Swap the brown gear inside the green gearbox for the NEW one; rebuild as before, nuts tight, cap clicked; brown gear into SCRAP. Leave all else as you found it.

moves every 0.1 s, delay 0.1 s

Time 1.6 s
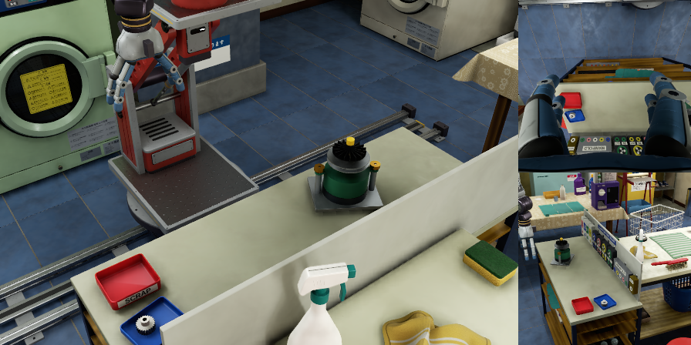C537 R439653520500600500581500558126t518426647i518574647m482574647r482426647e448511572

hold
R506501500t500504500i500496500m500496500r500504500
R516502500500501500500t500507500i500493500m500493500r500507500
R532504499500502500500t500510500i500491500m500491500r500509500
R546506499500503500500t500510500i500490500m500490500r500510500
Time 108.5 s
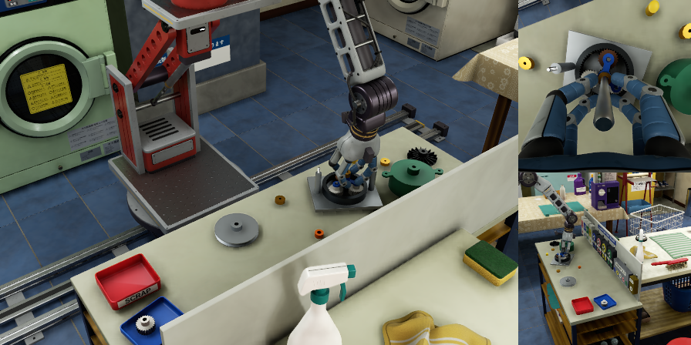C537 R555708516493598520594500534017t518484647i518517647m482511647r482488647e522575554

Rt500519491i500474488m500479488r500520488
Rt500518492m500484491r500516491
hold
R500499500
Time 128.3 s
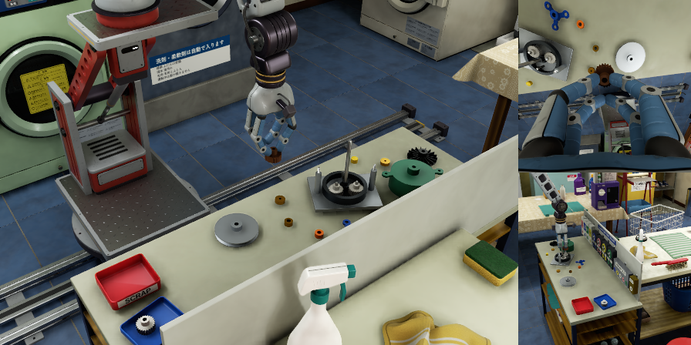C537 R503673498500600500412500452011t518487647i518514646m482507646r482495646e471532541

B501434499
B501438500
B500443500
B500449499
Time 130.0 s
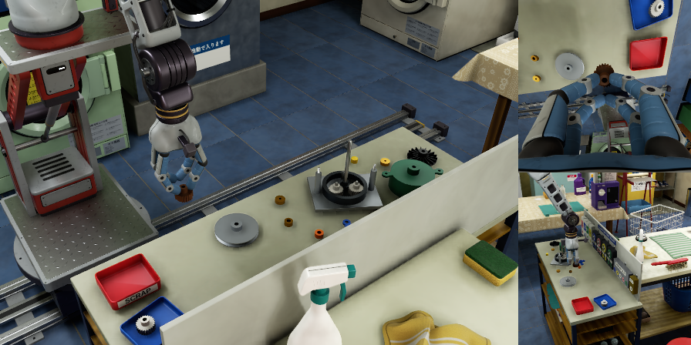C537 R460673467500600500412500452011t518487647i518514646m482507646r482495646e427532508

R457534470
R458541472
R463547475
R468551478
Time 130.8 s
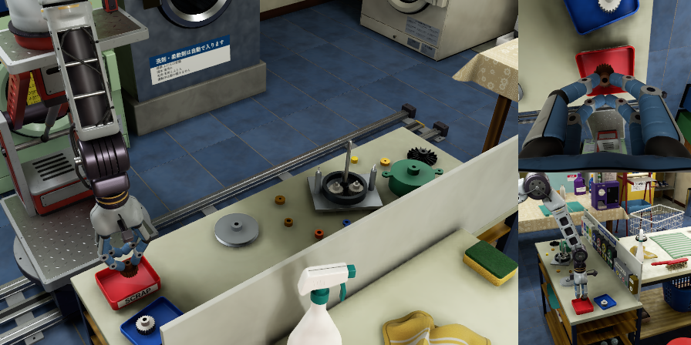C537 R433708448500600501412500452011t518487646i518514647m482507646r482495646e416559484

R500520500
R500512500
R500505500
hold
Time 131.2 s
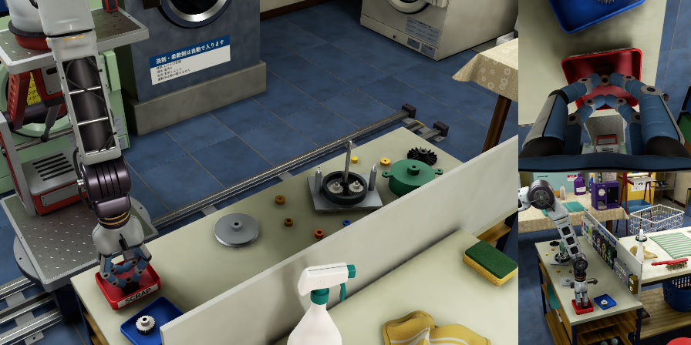C537 R432718448500600500412500452011t518487646i518514647m482507646r482495646e416568482

hold
Rt500505498i500494498m500494497r500506497
Rt500502499i500498499m500498499r500502499
Rt500499500i500501500m500501500r500499500
R500500500
Rt500499500i500501500m500501500r500499500
Rt500499500i500501500m500501500
Rt500497500i500503500m500503500r500497500
Rt500494500i500507500m500508500r500492500
Rt500495500i500506500m500510500r500489500
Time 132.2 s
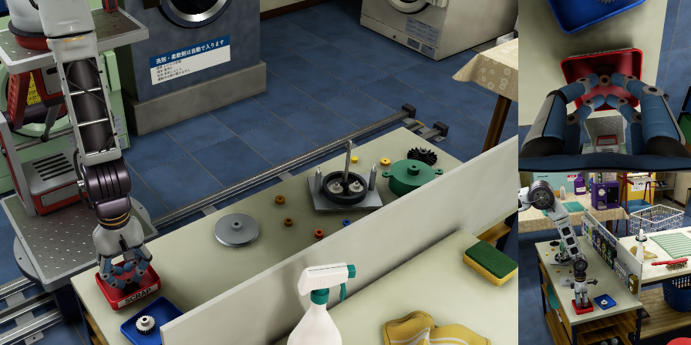C537 R432718448500600500412500452016t518485647i518516646m482509647r482492646e416568482

Rt500498500
R500498500t500501500i500499500m500504500
R500489500
R502481497500499500500m500501500r500499500
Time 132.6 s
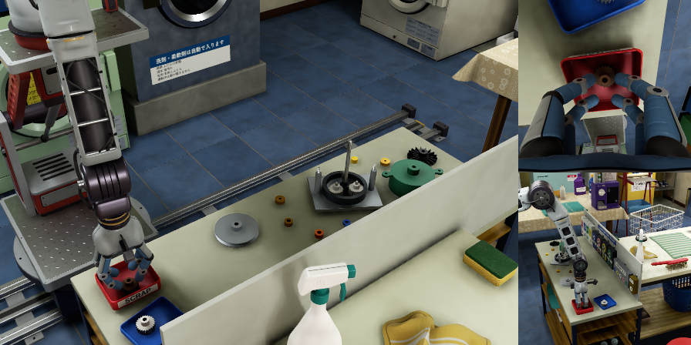C537 R432718448500600500412500452025t518480647i518522646m482518647r482482646e416568482

R507480483500494500500r500499500
R513486467500489500500t500499500i500499500
R518493455500485500500
R520499450500483500500
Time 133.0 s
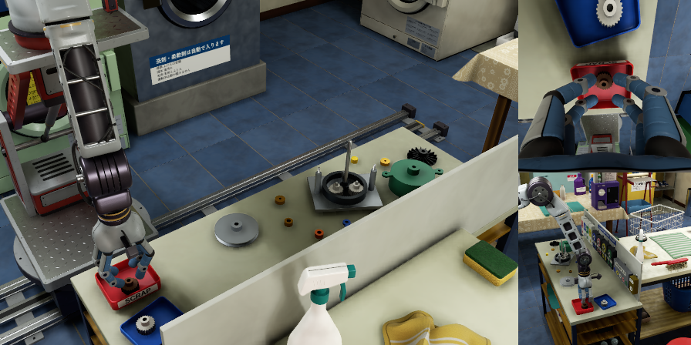C537 R435710441500600500417500445023t518481647i518520646m482519647r482481647e416565483

R517502458500486500500
R511502472500491500500
R506501487500495500500
R502501496
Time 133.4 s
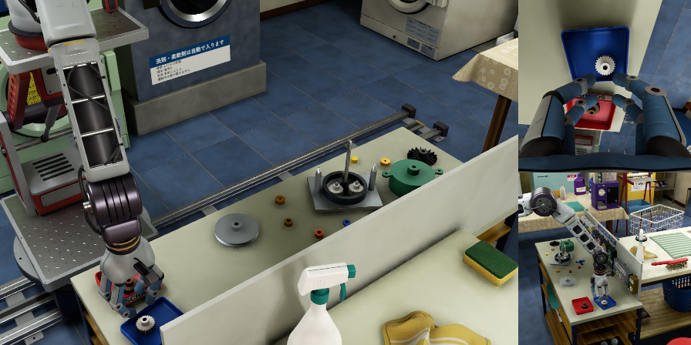C537 R442711423500600500429500429023t518480647i518519646m482519647r482481647e416576480

hold
hold
hold
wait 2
R500508500
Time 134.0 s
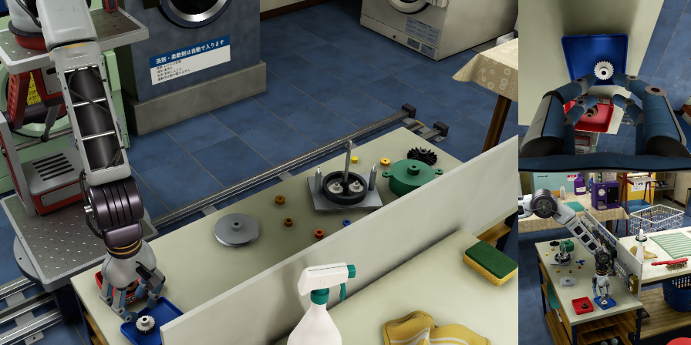C537 R442711422500600500430500428023t518480647i518519646m482519647r482481647e417577480

R500516501
R500518501
R500514501t500502500i500499500m500498500r500502500
R500508500t500505500i500496500m500495500r500505500
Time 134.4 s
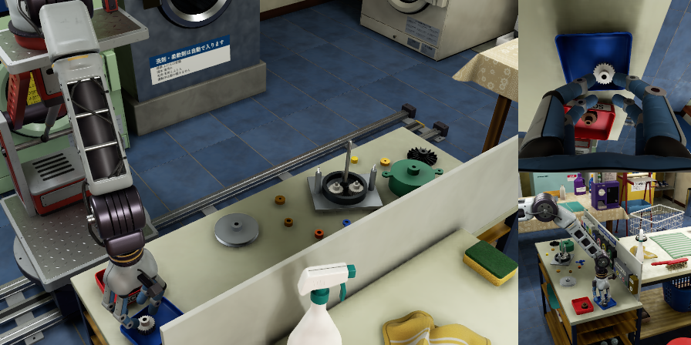C537 R442717423500600500430500428023t518480647i518519646m482519647r482481647e417582479

Rt500505500i500496500
Rt500505500i500496500m500495500r500505500
R500499500499501500500t500505500i500496500m500495500r500505500
Rt500501500i500500501m500495500r500505500
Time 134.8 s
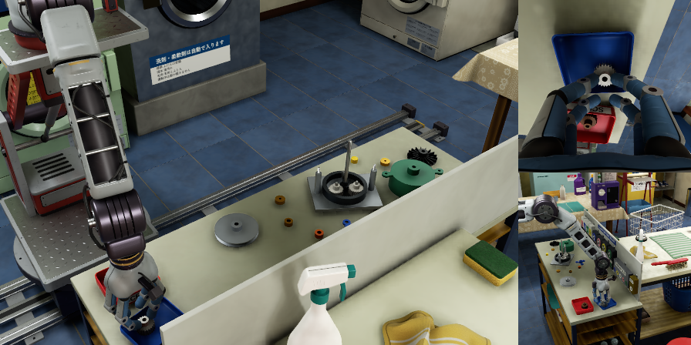C537 R442718423500600500430500428014t518486647i518516647m482514647r482486647e417584479

R500500500500500500500i500500499m500495500r500505500
Rt500499499i500500499m500495500r500505500
Rm500495500r500505500
Rt500503499i500497499m500498499r500502499
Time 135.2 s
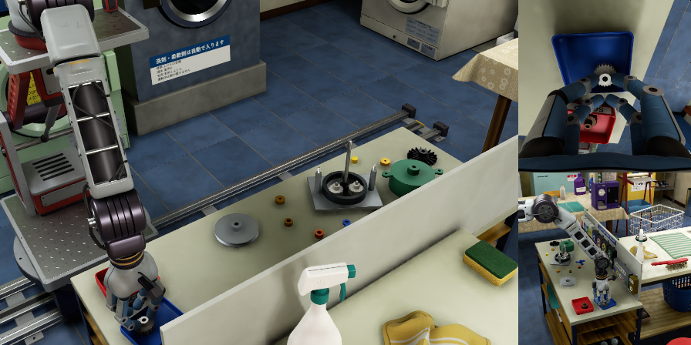C537 R442718423500600500430500429015t518485647i518517647m482508647r482492647e417583479

Rt500506498i500492498m500494497r500506497
Rt500507498i500491497m500493496r500507496
Ri500491497
hold
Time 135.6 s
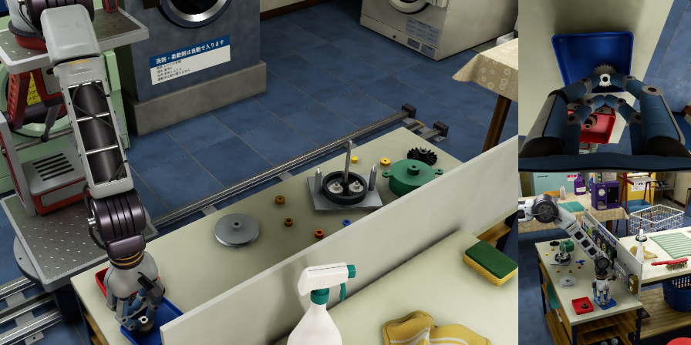C537 R442718423500600500430500429012t518487646i518515646m482506646r482494646e417583479

R500500500500499500500
hold
hold
R500493500
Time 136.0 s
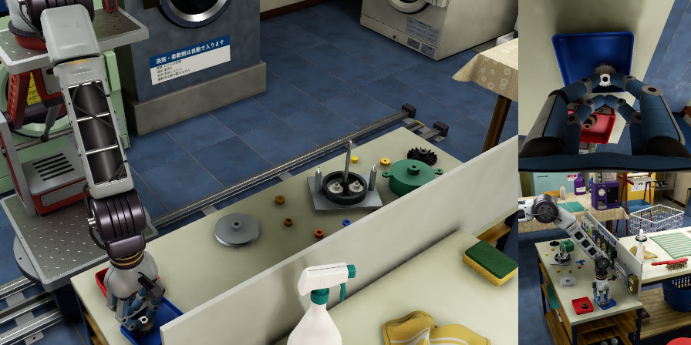C537 R442718423500600500431500428012t518487646i518515646m482506646r482494646e417583479

R501484500
R501471503
R503460507500501500500
R507452517500504500500
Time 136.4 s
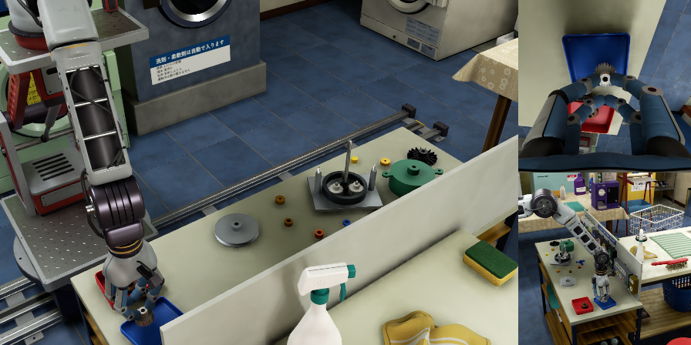C537 R443709424500600500431500428012t518487646i518515646m482506646r482494646e417577480

R511450528501506500500
R515453539501507500500
R518458544500508500500
R520463549500510500500
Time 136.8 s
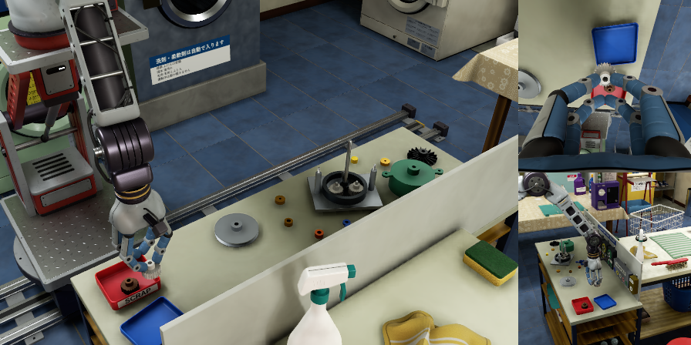C537 R448689437500600500424500435012t518487646i518515646m482506646r482494646e419555488

R521467551501510500500
R520472550501510500500
R519477546501509500500
R514484536501507500500
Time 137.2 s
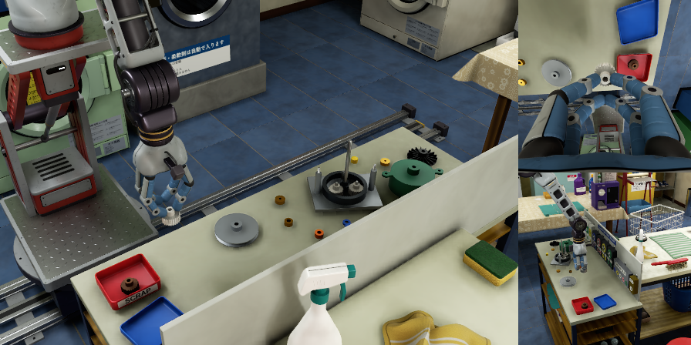C537 R456675458500600499416500446012t518487646i518515646m482506646r482494646e424537502

R510490524501504500500
R505496512501502500500
hold
hold
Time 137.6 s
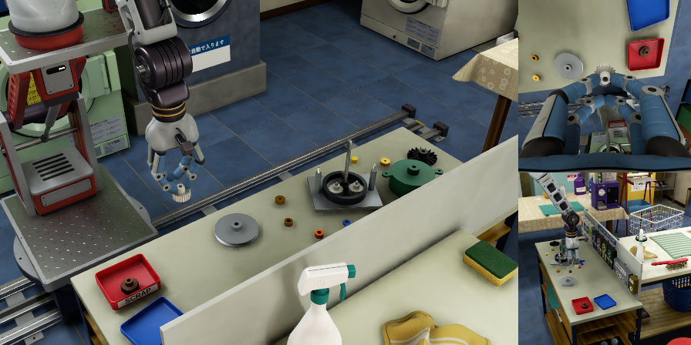C537 R460671467500600500413500451012t518487646i518515646m482506646r482494646e426531509

hold
B500501500
B500505500
B500513500
B500523500
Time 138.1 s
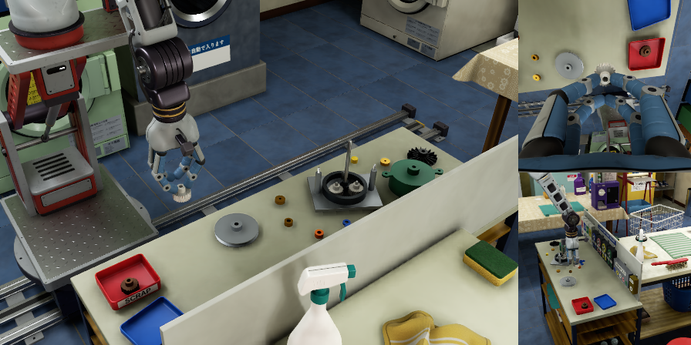C537 R460671467501600500413501451012t518487646i518515646m482506646r482494646e427531509

B500532500
B500541499
B500548499
B499555499
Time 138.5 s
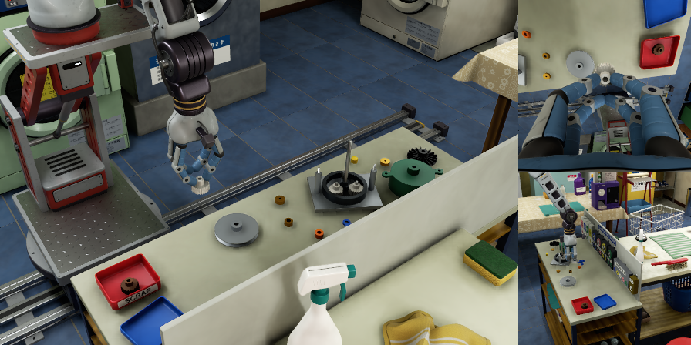C537 R471671474501600500413501451012t518487646i518515646m482506646r482494646e437531517

B499560500
B500565499
B500568499
B499570499
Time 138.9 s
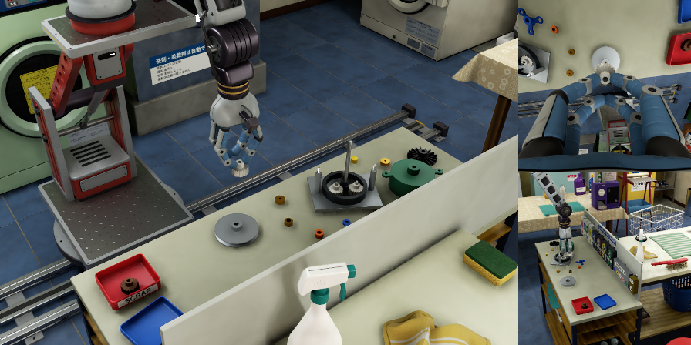C537 R491672489500600500413501451012t518487646i518515646m482506646r482494646e457531531

B499570499
B500570499
B499568499
B499565500
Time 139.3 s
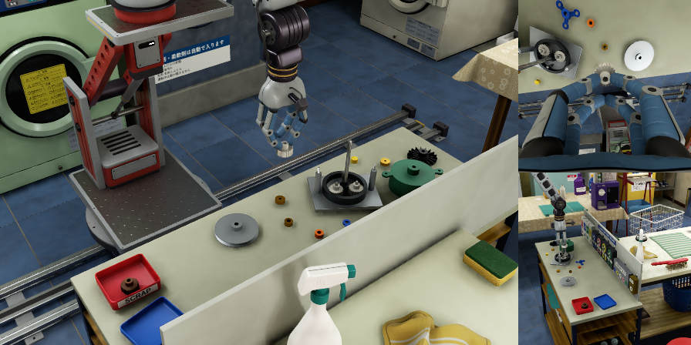C537 R515671506500600500412501452012t518487646i518515646m482506646r482494646e482531549

R499499500 B500560500
B499554499
B499547499
B500540499
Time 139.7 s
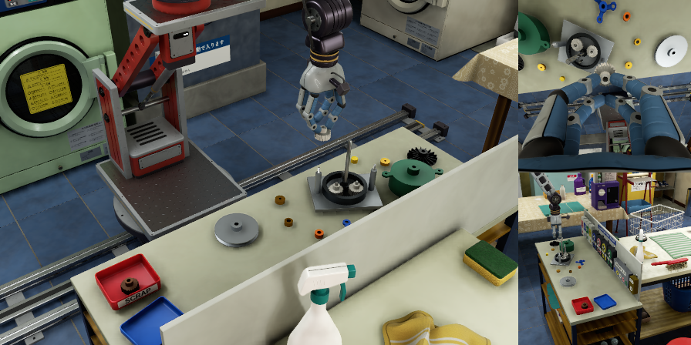C537 R536671522500600500412500452012t518487646i518515646m482506646r482494646e502531564

B500532500
B499523500
B499513500
hold
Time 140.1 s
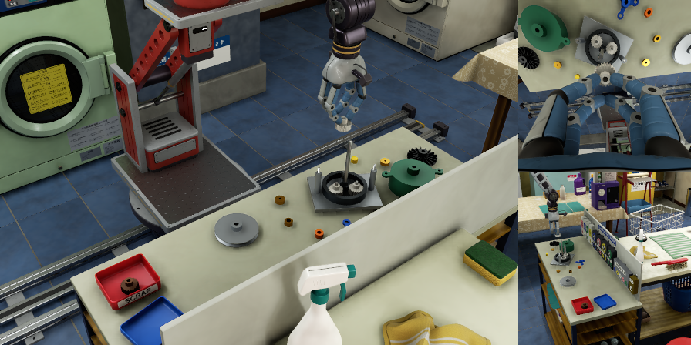C537 R548671530500600500412500452012t518487646i518515646m482506646r482494646e514531572

hold
hold
hold
hold
